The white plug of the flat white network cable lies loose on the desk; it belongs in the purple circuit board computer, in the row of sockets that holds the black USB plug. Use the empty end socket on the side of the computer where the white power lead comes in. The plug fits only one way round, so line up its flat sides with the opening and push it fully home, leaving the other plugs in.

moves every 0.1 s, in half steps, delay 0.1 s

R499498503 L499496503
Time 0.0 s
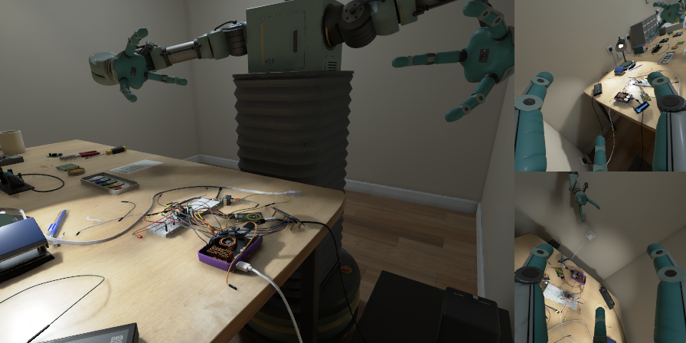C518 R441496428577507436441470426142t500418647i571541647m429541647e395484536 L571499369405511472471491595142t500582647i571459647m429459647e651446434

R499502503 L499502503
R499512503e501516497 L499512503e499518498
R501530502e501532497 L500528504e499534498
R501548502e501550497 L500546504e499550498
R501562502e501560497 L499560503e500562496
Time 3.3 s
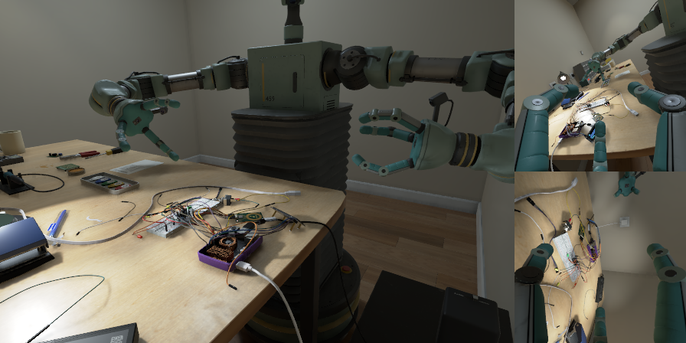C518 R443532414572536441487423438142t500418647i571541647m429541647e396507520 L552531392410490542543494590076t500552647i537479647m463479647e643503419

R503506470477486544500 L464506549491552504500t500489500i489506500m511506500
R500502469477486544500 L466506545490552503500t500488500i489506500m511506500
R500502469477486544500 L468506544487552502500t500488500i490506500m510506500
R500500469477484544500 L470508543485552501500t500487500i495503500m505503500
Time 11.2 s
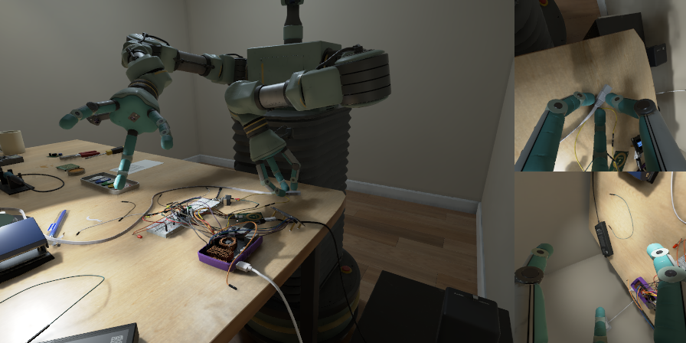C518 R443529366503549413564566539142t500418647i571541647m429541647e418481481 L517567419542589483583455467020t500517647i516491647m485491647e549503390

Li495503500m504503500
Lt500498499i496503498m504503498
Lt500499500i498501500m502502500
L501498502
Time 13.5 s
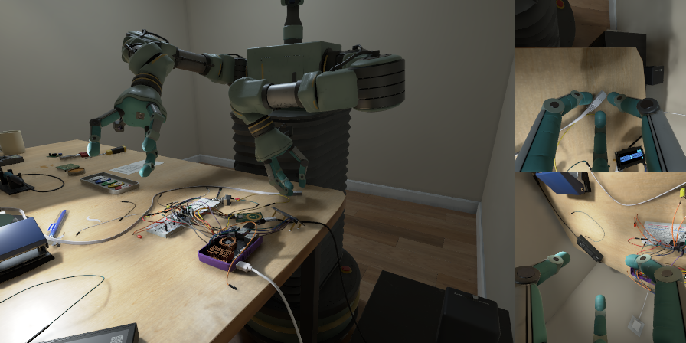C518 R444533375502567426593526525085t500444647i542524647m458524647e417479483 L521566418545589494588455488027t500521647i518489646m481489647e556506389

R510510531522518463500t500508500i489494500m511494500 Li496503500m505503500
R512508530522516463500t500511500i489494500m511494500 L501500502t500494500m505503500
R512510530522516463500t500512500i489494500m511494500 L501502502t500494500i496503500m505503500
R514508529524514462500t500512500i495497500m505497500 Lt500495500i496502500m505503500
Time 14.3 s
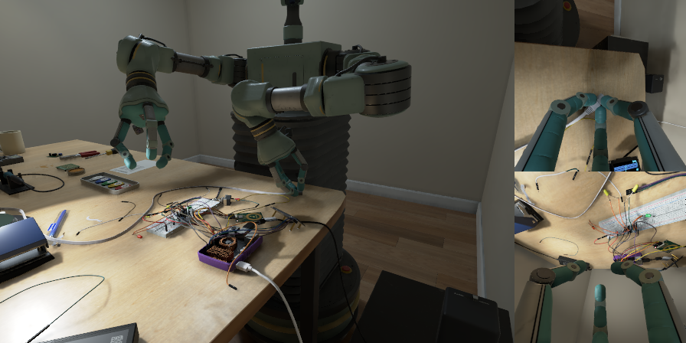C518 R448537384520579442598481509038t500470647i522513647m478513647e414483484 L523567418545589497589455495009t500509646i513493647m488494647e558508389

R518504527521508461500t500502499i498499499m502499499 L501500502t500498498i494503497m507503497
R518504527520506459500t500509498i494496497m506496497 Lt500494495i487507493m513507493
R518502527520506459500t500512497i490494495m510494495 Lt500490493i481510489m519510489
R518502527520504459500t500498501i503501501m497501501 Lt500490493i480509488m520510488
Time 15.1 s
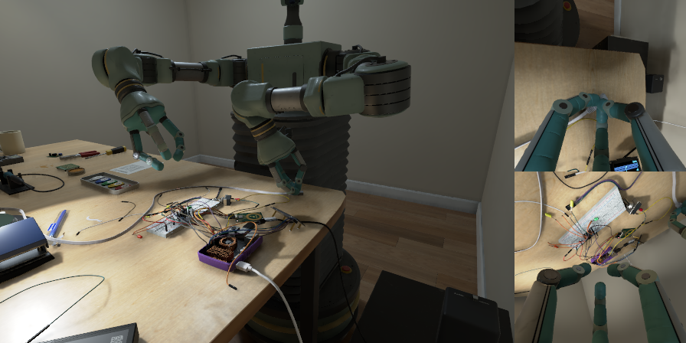C518 R454539392552574458580440494029t500476647i519511646m481511646e412494486 L523567418545589497589455495000t500503644i511498645m490498645e558508389

R510498515510500471500 Lt500504502i501496501m500497501
Lt500502501i497498500m504499499
Lt500496498i490502496m511503495
R504496503 Lt500491495i484506492m516506491
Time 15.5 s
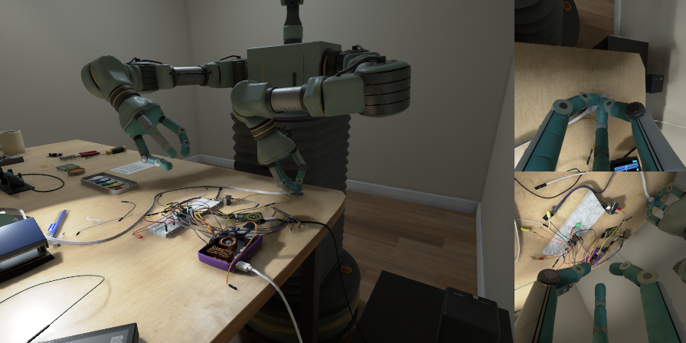C518 R456538394565566463568427489032t500475647i521512647m479512647e411499487 L522567418545589497589455495003t500505645i511497646m489497646e558508389

R501498502 L501498502t500497499i493501497m508501497
Lt500501501i496498499m505499499
R501498502
Li496499499
Lt500500499
hold
L501496502
L503490501t500499500
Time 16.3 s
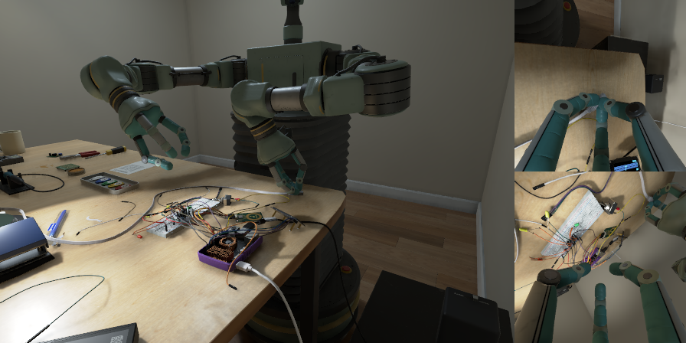C518 R456538394565566463567427489032t500475647i521512647m479512647e411499487 L522567418545589497589455495002t500505645i511497646m490497646e558508389

L503480501
L503472501m505500498
L503464501t500502502i500498501m501499500
L503460501t500502501i498499500m503500499
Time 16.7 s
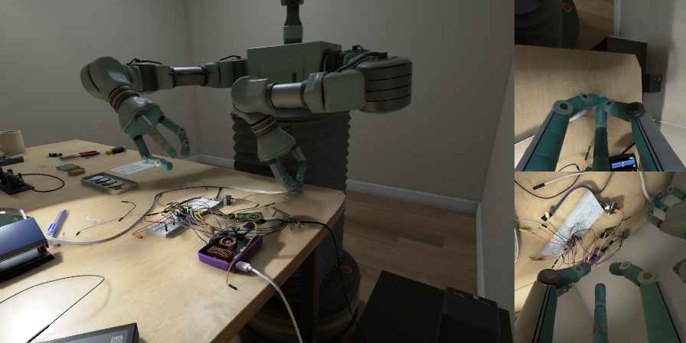C518 R456538394565566463567427489032t500475647i521512647m479512647e411499487 L523565418545589497589455495002t500505645i511496646m490496647e558506388

L504466503t500499500i495501498m506501498
Lt500497498i494502497m507502497
Lt500498499i496502498m505502498
hold
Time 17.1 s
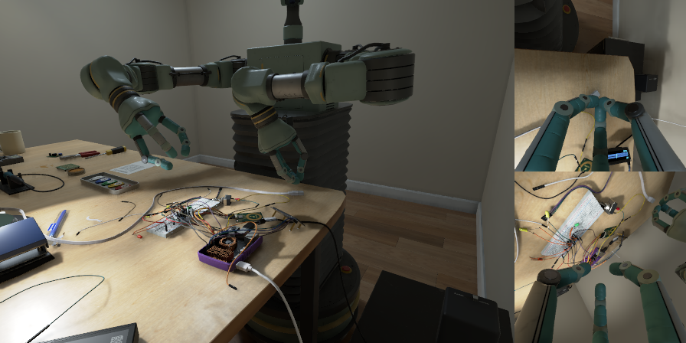C518 R456538394565566463567427489032t500475647i521512647m479512647e411499487 L523560418545589497589455495000t500505646i508495646m492495646e558503388

hold
Lt500499500i498501499m503502498
Lt500513505i510494504m491495503
Lt500536508i530482507m471483507
Lt500564503i548472505m453472504
Lt500562496i546473499m450470498
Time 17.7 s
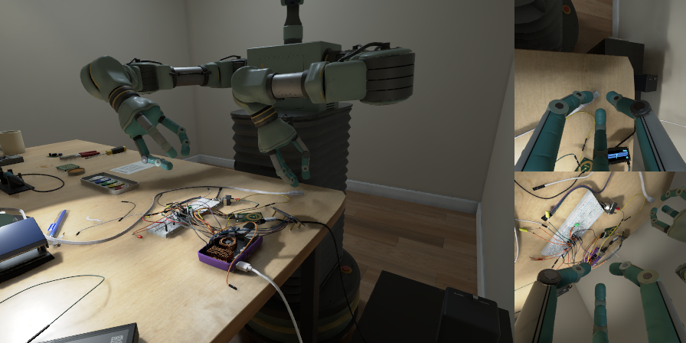C518 R456538394565566463567427489032t500475647i521512647m479512647e411499487 L523560418545589497589455495042t500529653i526485652m475486652e558502388

Lt500534496i532482496m465479495
Lt500517495i521488494m479488494
Lt500507497
hold
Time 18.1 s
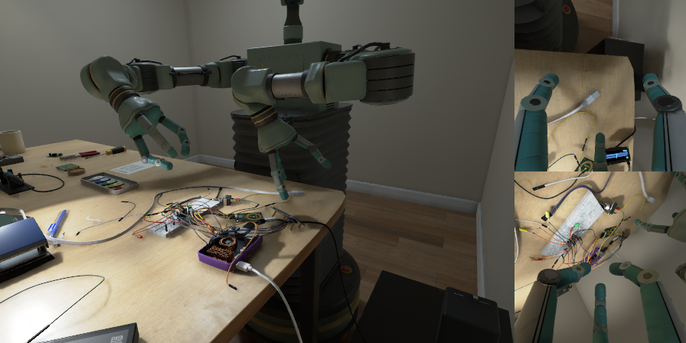C518 R456538394565566463567427489032t500475647i521512647m479512647e411499487 L523560418545589497589455495140t500578648i567461649m432461648e558502388

hold
Lt500492500i496503499m504502499
Lt500485500i490506499m510506499
L499498503t500488500
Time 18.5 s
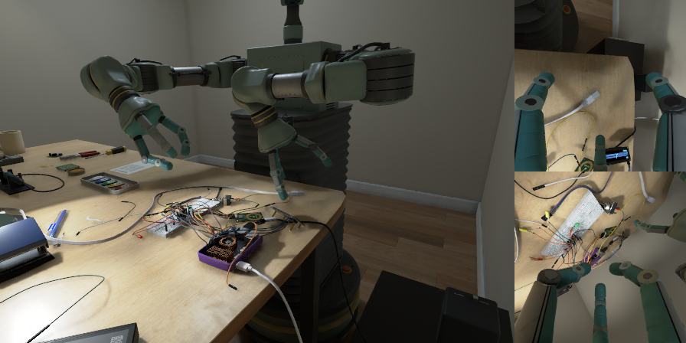C518 R456538394565566463567427489032t500475647i521512647m479512647e411499487 L523560418545589497589455495139t500577647i568461647m433461647e558502388

Lt500492499i491505499m510506499
L498498501500498500500t500495500i490506500m511506500
Lt500496500i489506500m511506500
Lt500495500i489506500m512507500
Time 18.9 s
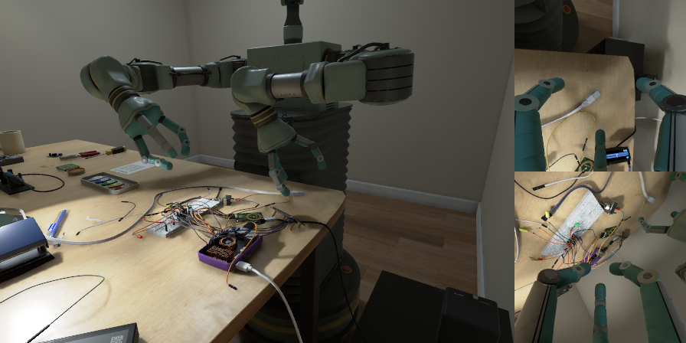C518 R456538394565566463567427489032t500475647i521512647m479512647e411499487 L523560418545589497589455495111t500565647i555468647m446469646e558503388

L499498503t500494500i489506500m511506500
Lt500493500i489506500m511506500
Lt500492500i489506498m511506496
Lt500491500i490506493m510506492
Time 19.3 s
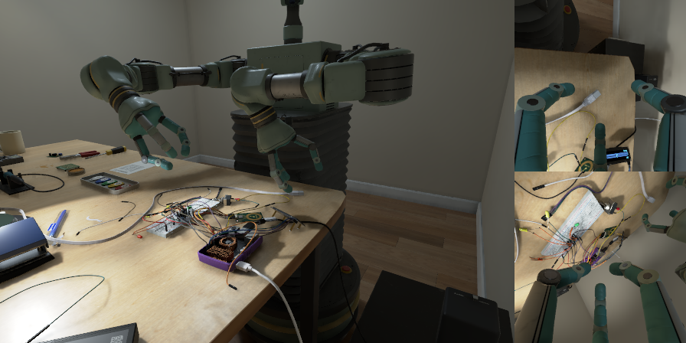C518 R456538394565566463567427489032t500475647i521512647m479512647e411499487 L523560418545589498589455495086t500558647i542476646m460476646e558503388

L499500503t500491500i490506489m512507487
Lt500491500i489506489m510506490
L499500503500498500500t500488494i490506492m509506494
Lt500488490i490506496m509505498
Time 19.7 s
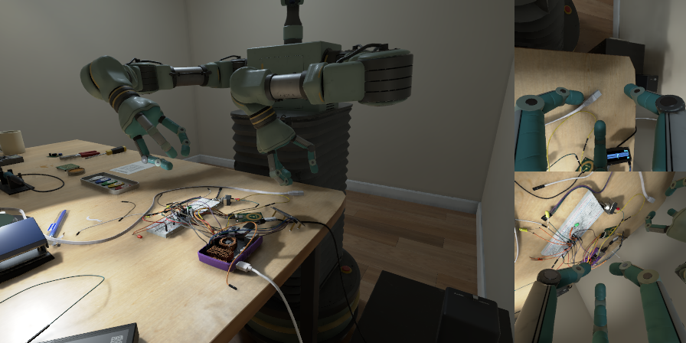C518 R456538394565566463567427489032t500475647i521512647m479512647e411499487 L522560418545589498589455495057t500546647i528484635m474485634e558503388

Lt500488488i492505499m505503500
Lt500488491i495503500m505503500
Lt500491495i496503500m504502500
L498498501t500493498i497502500
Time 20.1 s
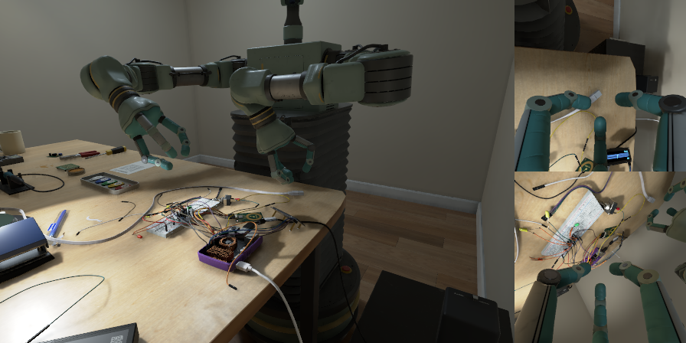C518 R456538394565566463567427489032t500475647i521512647m479512647e411499487 L522560418545589498589454496032t500528633i519489633m481489633e558503388

Lt500495500m502501500
Lt500495500
L499498503t500498499i499500499m501501499
L499498503500498500500t500496498i496502497m504503497
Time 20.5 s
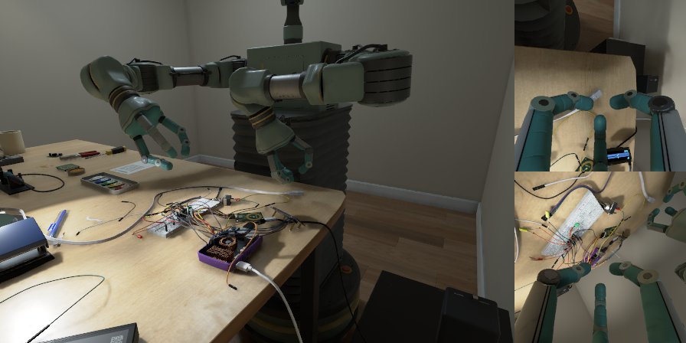C518 R456538394565566463567427489032t500475647i521512647m479512647e411499487 L522561418545589498589454496025t500523633i517491633m483490633e557503388

Lt500497500i499500500m500501500
Lt500498500i497502499m503502499
Lt500495498i493504497m507503497
L499498503t500499501i502499501m499499501
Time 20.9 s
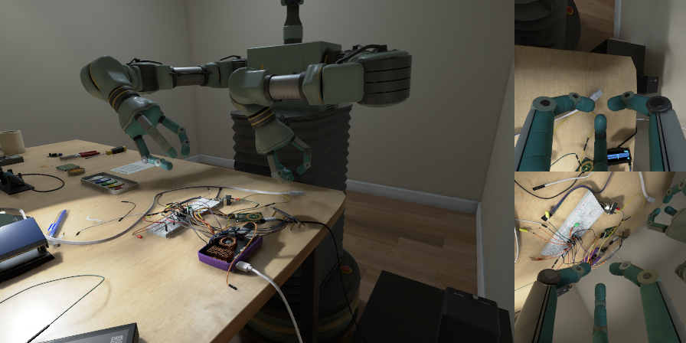C518 R456538394565566463567427489032t500475647i521512647m479512647e411499487 L522561418546589499589454497017t500519631i513493631m487493631e557503388

Lt500500501
hold
hold
L501500502
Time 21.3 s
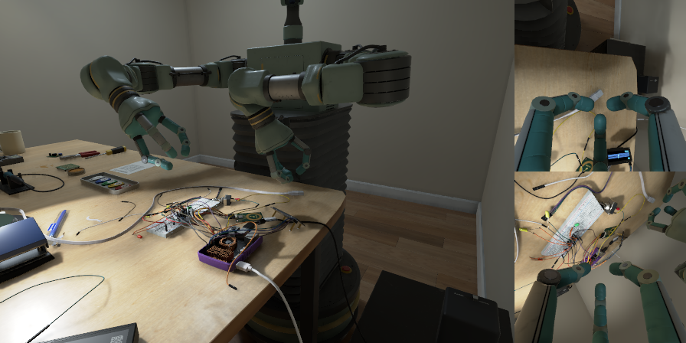C518 R456538394565566463567427489032t500475647i521512647m479512647e411499487 L521561418546589499589454497021t500519632i516491632m484491632e557503388

L499502503500498500500
L499512503
L501522502
L501526502
L501524502
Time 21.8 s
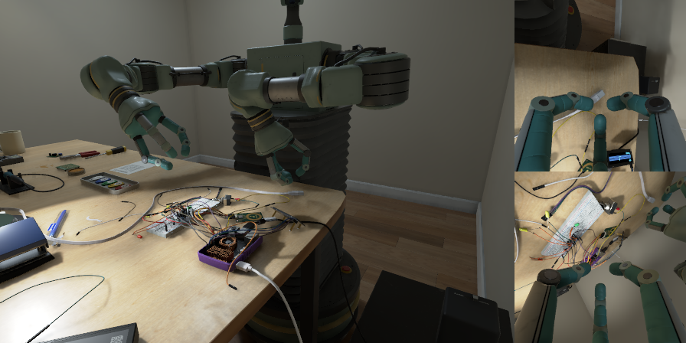C518 R456538394565566463567427489032t500475647i521512647m479512647e411499487 L521562418546589499589454498022t500519632i517490633m484491632e557505388

L501518502
L501516502
L501516502
L501516502
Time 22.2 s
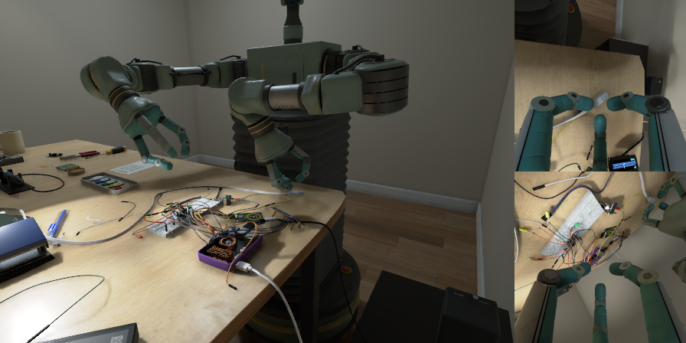C518 R456538394565566463567427489032t500475647i521512647m479512647e411499487 L521566418546589499589454498022t500519632i517490633m484491632e557508389

L501516502
L501512502
L501510502
L501508502
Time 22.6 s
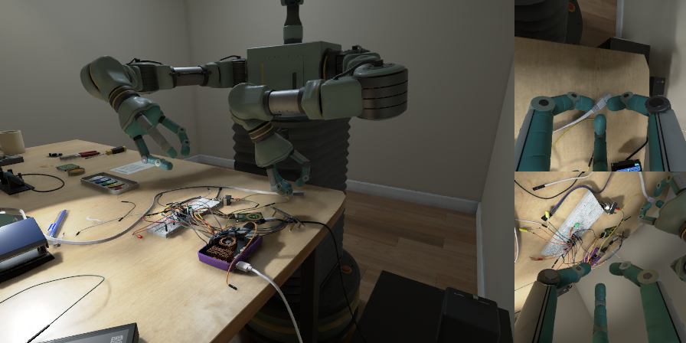C518 R456538394565566463567427489032t500475647i521512647m479512647e411499487 L521569418546589499589454498022t500519632i517490633m484491632e557509389

hold
hold
hold
hold
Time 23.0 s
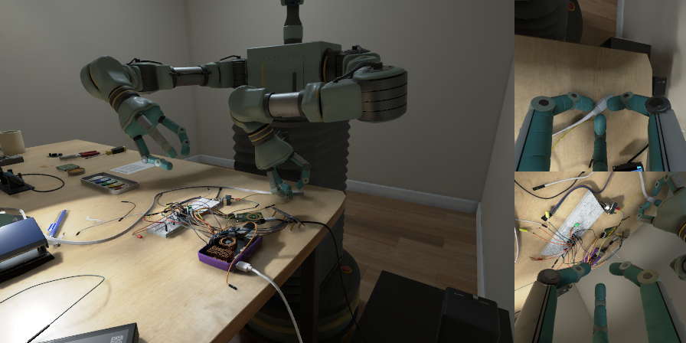C518 R456538394565566463567427489032t500475647i521512647m479512647e411499487 L521570418546589499589454498022t500519632i517490633m484491632e557510389

L501500502
L501502502
hold
hold
L500500500
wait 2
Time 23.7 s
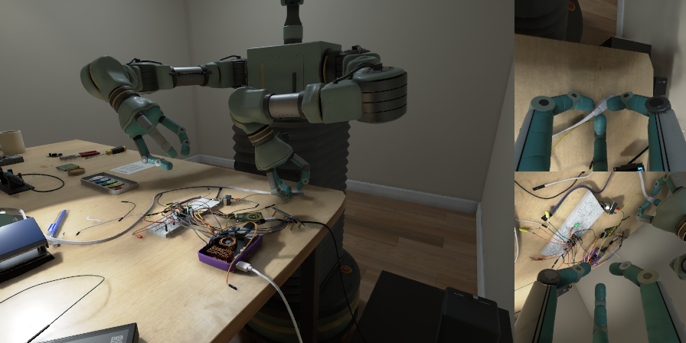C518 R456538394565566463567427489032t500475647i521512647m479512647e411499487 L521571418546589499589454498022t500519632i517491632m484491632e557511389

Lm499499500
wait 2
Lt500495500i496501500m504502500
hold
Lt500495500i496502500
Lt500496500i496502500m504502500
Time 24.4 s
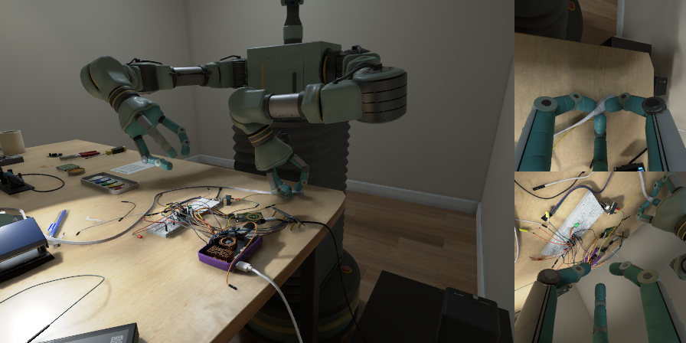C518 R456538394565566463567427489032t500475647i521512647m479512647e411499487 L521571418546589499589454498014t500514632i513493632m487493632e557511389

Lt500496500i496502500m504502500
Lt500496500i496502500m504502500
Lt500496500i500499500m499500500
Lt500496500
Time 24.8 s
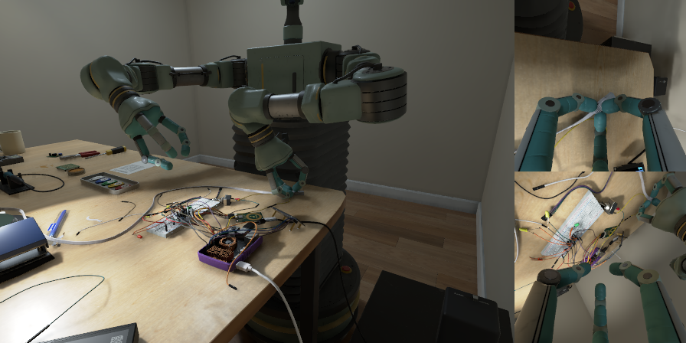C518 R456538394565566463567427489032t500475647i521512647m479512647e411499487 L521571418546589499589454498009t500510632i512494633m488494633e557511389

Lt500496500
Lt500496501
Lt500496501
Lt500500499i497502499m503501499
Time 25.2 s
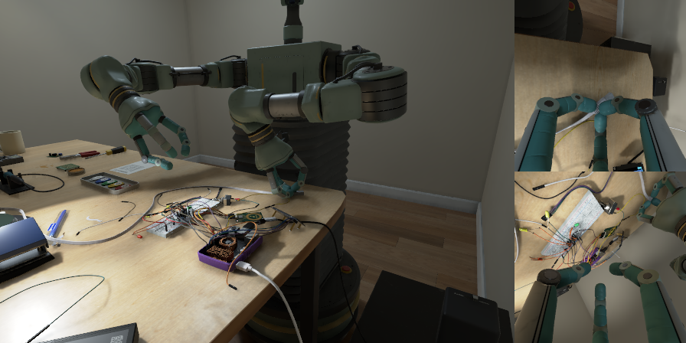C518 R456538394565566463567427489032t500475647i521512647m479512647e411499487 L521570418546589499589454498007t500506632i512493633m488493633e557510389

Lt500497497i492505495m508504495
Lt500494495i488507491m513507491
Lt500493495i487507490m514506490
L504498503t500495497
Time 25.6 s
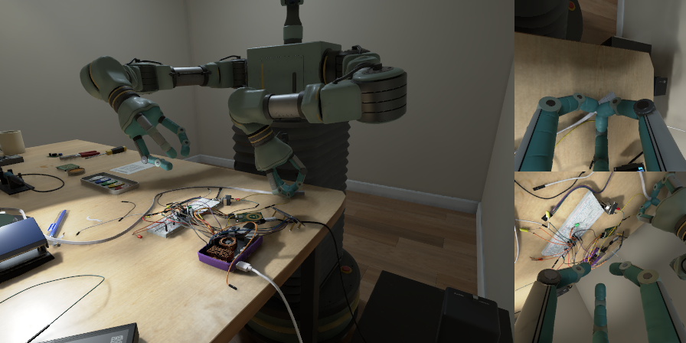C518 R456539394565566463567427489032t500475647i521512647m479512647e411499487 L521571418546589499589454498003t500503629i512495632m488496632e557511389

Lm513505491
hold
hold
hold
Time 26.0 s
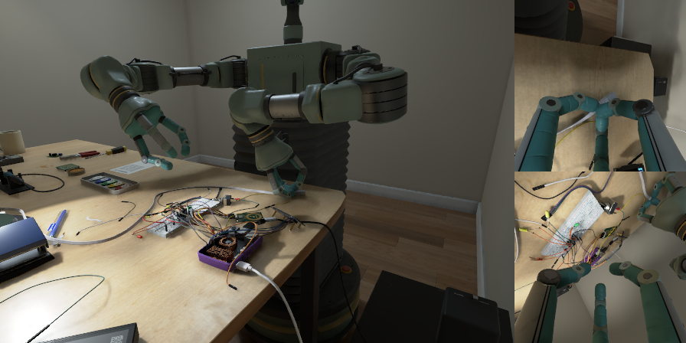C518 R456538394565566463567427489032t500475647i521512647m479512647e411499487 L521571418546589499589454498002t500502628i512496632m488496632e557511389

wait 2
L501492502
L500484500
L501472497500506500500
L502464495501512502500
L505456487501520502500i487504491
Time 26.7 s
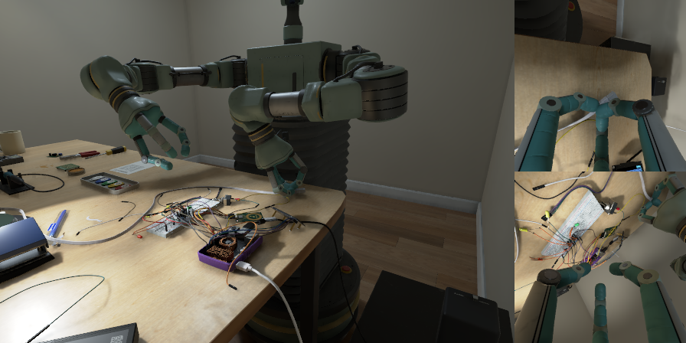C518 R456538394565566463567427489032t500475647i521512647m479512647e411499487 L521569418546589499589454497002t500502628i512497632m488497632e557509389

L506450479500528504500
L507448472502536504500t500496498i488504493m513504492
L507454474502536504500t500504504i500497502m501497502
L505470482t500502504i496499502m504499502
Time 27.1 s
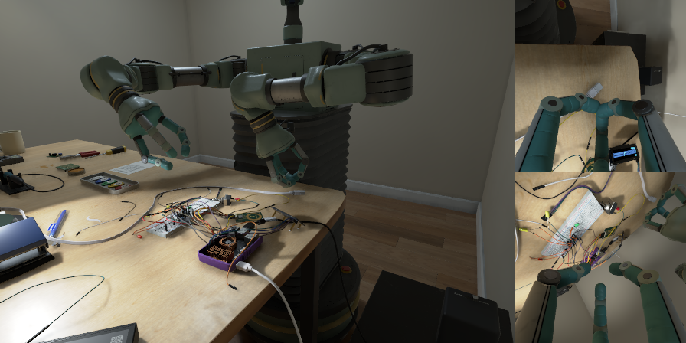C518 R456538394565566463567427489032t500475647i521512647m479512647e411499487 L522562415543590493589456485000t500502629i510497631m490497631e558502388

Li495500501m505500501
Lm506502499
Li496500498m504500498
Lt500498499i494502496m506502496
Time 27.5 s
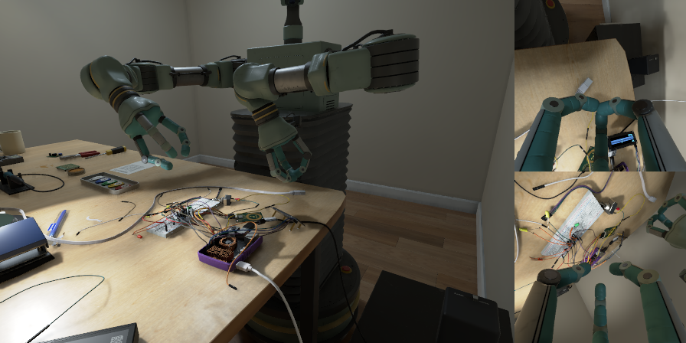C518 R456538394565566463567427489032t500475647i521512647m479512647e411499487 L522559412542590489587457475001t500504632i510496635m490496635e560497388

L503500505501498502500t500499499
L508506512501488506500t500505500i499499497m502499497
L513514518501480511500t500513500i505495498m495495498
L518520523500472513500t500517501i508493498m492493498
L519522526501470515500i508494500
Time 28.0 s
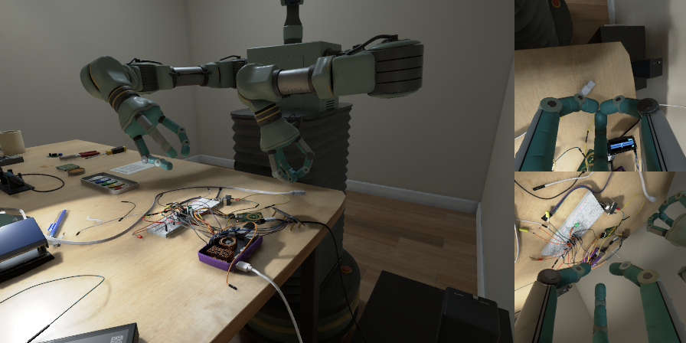C518 R456538394565566463567427489032t500475647i521512647m479512647e411499487 L523560414539592492590460481009t500512632i511494632m489494633e562500387

L518524529501470515500
L518524527501472515500
L511528519i501500500m499499500
L508530512
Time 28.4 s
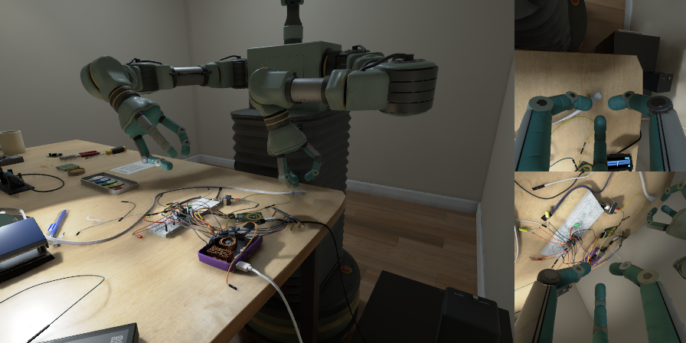C518 R457538394565566463567427489032t500475647i521512647m479512647e411499487 L526565418532595499595468497026t500521633i518489633m482490632e569509388

L503530505
L502526504
L501520502
L501514502
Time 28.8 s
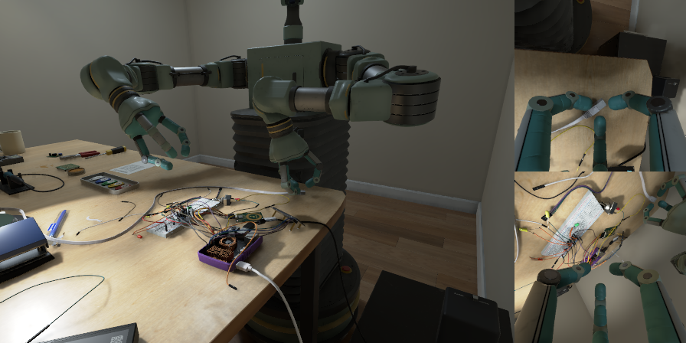C518 R456538394565566463567427489032t500475647i521512647m479512647e411499487 L526570419531595499595469498026t500521633i518489632m482489632e570513388

hold
hold
hold
hold
L501500502t500499499i499500500m501501500
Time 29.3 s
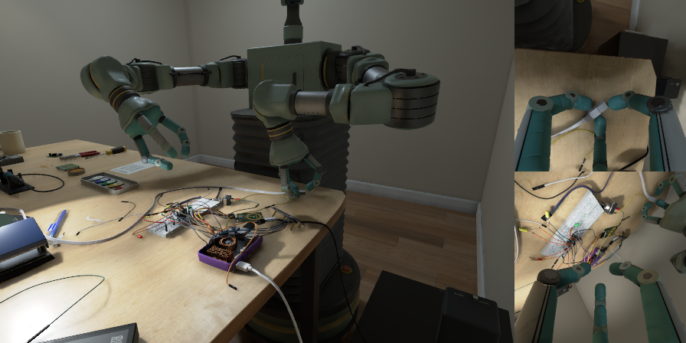C518 R457538394565566463567427489032t500475647i521512647m479512647e411499487 L526571419531595499595469498026t500521633i518490632m482489632e570514388

L501502502t500497499i497502499m503502499
Lt500494497i494504496m506504496
Lt500492496i490505494m509505494
Lt500493496i491505494m509505494
Lt500495498i492504496m507504496
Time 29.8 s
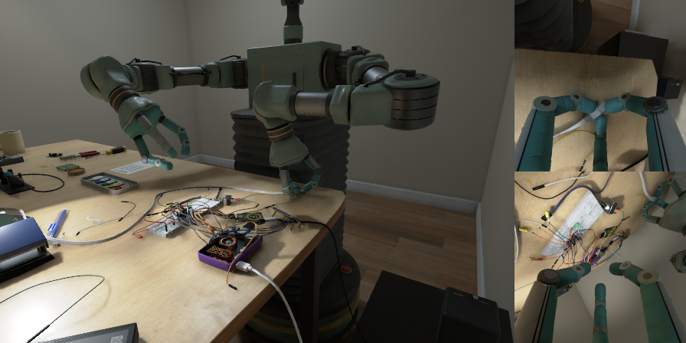C518 R456538394565566463567427489032t500475647i521512647m479512647e411499487 L526572419531595499595469498013t500513629i514494629m486494629e570514388

hold
hold
hold
hold
hold
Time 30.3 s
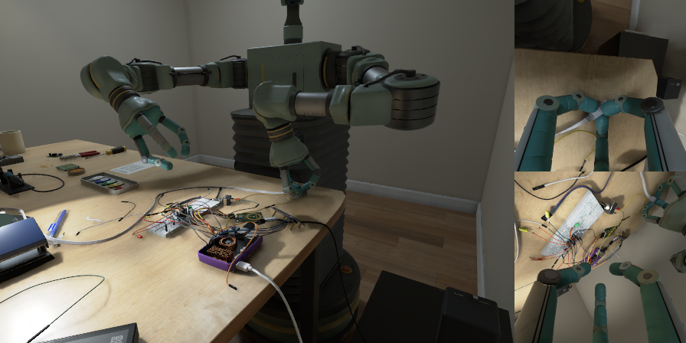C518 R456538394565566463567427489032t500475647i521512647m479512647e411499487 L526572419531595499595469498010t500511628i513496630m486495629e570514388

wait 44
L501494502
L499492503
L499486503
L501484502
L501482502
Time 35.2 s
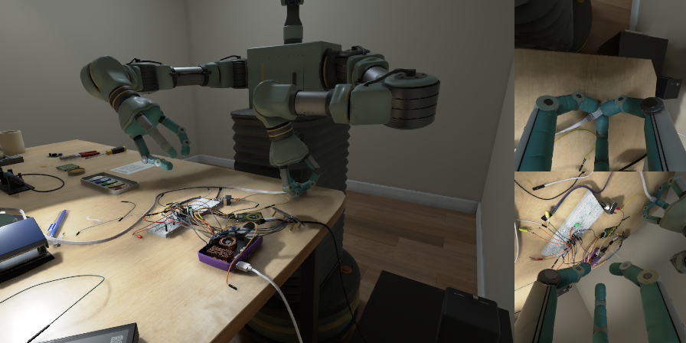C518 R456538394565566463567427489032t500475647i521512647m479512647e411499487 L526571419531595499595469498010t500511628i513496630m486495629e570513388

L501480502
L501478502
L501478502
L501482502
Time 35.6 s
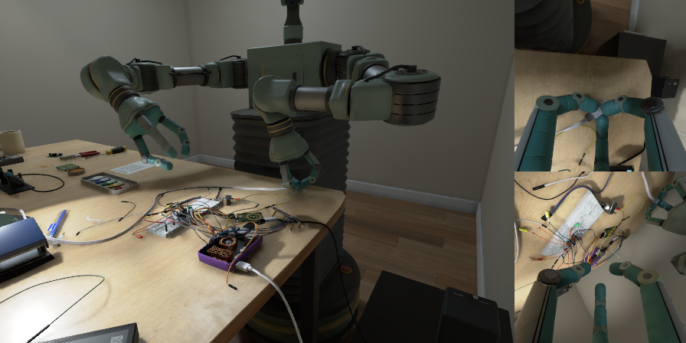C518 R456538394565566463567427489032t500475647i521512647m479512647e411499487 L526568419531595499595469498010t500511628i513496630m486495629e570512388

hold
hold
hold
hold
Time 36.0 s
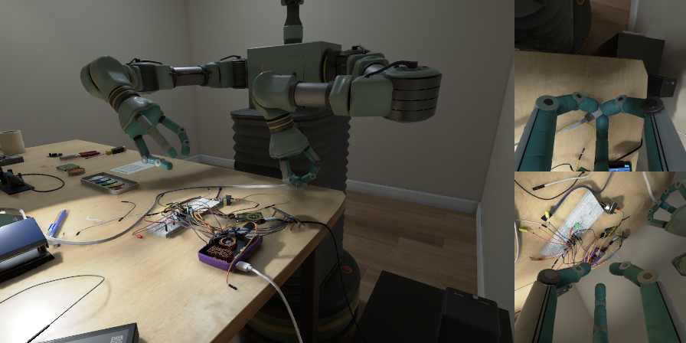C518 R456538394565566463567427489032t500475647i521512647m479512647e411499487 L526566419531595499595469498010t500511628i513496630m486495629e570510388

R515500508498488501500 L501488497500504500500
R529502515499476503500 L501480493500508500500
R543506519499464503500 L501472488501514502500
R546506522499460503500 L502470486501518502500
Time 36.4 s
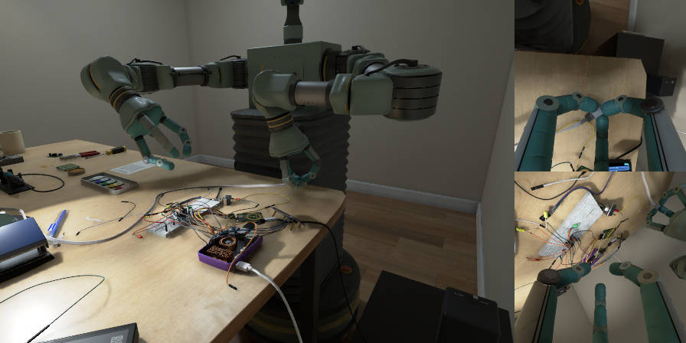C518 R458539395567566466568427493032t500475647i521512647m479512647e412499486 L526565418531595499595469496010t500511628i513496630m486495629e570509388

R549506523497458504500 L503470483501522502500
R549506523497460504500 L504470480501524502500
R549506523497460504500 L503470479501526502500
R548508521497460504500 L503472479499526503500
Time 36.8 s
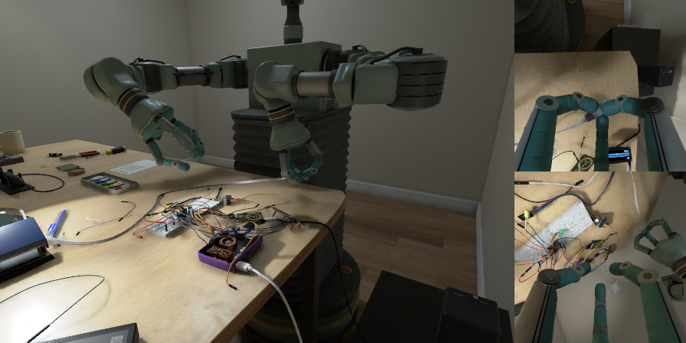C518 R466540399572567480569428509032t500475647i521512647m479512647e416499481 L527561416530595496594470486010t500511628i513496630m486495629e571504387

R549508523497458504500 L502474477499528503500
R549508523499458503500 L504476476499528503500
R549506523499458503500 L504476476501530502500
R549506523499460503500 L504478476501530502500
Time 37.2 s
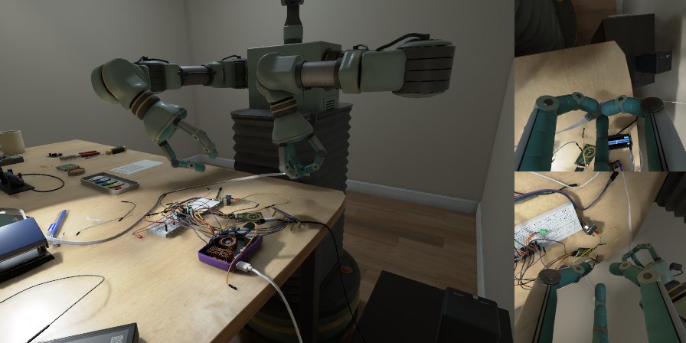C518 R473542402573568496567430525032t500475647i521512647m479512647e422498475 L527557411527596492592471472010t500511628i513496630m486495629e574499387

R549506523497460504500 L504480476501530502500
R549506523497460504500 L504482476500530500500
R549508523497460504500 L502484477500530500500
R549508523497460504500 L502486477501528502500
